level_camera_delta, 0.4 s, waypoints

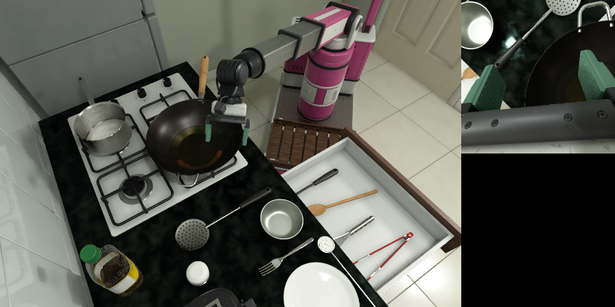R -39 687 524, -12 74 -66, -99 -8 10, 94. Camera 1774, -3 82 57, 100 4 0

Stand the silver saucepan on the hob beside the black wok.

R356480566513506508500
